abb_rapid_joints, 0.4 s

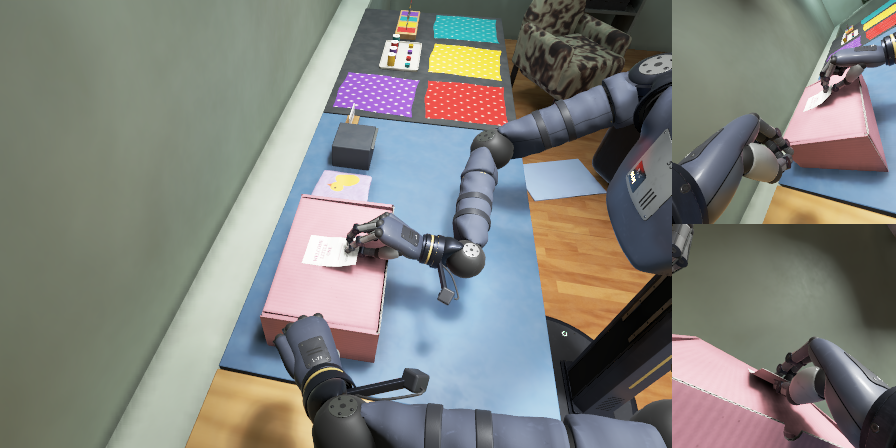R joints 59 -2 -92 79 -37 -87 99, 627 117 939, 86 -1 -51, 51 -6 86, 0, tips 15 39 125, 23 49 124, 5 50 123, -10 42 56, -22 41 51. L joints 98 57 -114 59 -14 56 94, 650 355 974, 21 -34 -92, -49 77 -40, 0, tips 15 -42 122, 22 -52 125, 4 -49 125, -13 -51 122, -28 -53 109. Torso joints 657. Base. Camera 551 648 1588, 14 -66 -73, -98 -19 -1
T_ROB_R: MoveAbsJ [59.2,-2.3,-91.6,78.9,-37.1,-86.8,99.1], vmax, fine, tool0;
T_ROB_R: g_MoveTo 0.0;
T_ROB_R: Set_thumb [15.3,38.5,124.5];
T_ROB_R: Set_index [23.3,48.8,124.0];
T_ROB_R: Set_middle [5.4,50.3,122.7];
T_ROB_R: Set_ring [-9.8,42.5,56.2];
T_ROB_R: Set_little [-21.6,41.5,51.2];
T_ROB_L: MoveAbsJ [97.8,56.6,-114.5,59.2,-13.8,55.5,94.3], vmax, fine, tool0;
T_ROB_L: g_MoveTo 0.0;
T_ROB_L: Set_thumb [15.1,-42.3,121.7];
T_ROB_L: Set_index [21.7,-52.1,124.7];
T_ROB_L: Set_middle [3.9,-49.1,124.9];
T_ROB_L: Set_ring [-12.8,-51.3,121.8];
T_ROB_L: Set_little [-27.5,-52.9,109.3];
Set_torso [657.5];
Set_base [0.0,0.0,0.0];

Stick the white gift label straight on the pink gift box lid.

T_ROB_R: MoveAbsJ [58.9,-2.3,-91.4,79.0,-36.5,-86.6,98.6], vmax, fine, tool0;
T_ROB_R: g_MoveTo 0.5;
T_ROB_R: Set_thumb [15.4,49.8,120.9];
T_ROB_R: Set_index [21.5,42.6,121.2];
T_ROB_R: Set_middle [5.5,46.5,121.1];
T_ROB_R: Set_ring [-9.9,42.8,56.7];
T_ROB_R: Set_little [-21.2,41.5,51.2];
T_ROB_L: MoveAbsJ [97.9,56.6,-114.5,59.2,-13.8,55.5,94.3], vmax, fine, tool0;
T_ROB_L: g_MoveTo 0.5;
T_ROB_L: Set_thumb [14.7,-41.9,124.3];
T_ROB_L: Set_index [21.3,-51.5,125.9];
T_ROB_L: Set_middle [3.9,-50.4,125.1];
T_ROB_L: Set_ring [-12.8,-51.2,121.8];
T_ROB_L: Set_little [-27.6,-53.6,109.3];
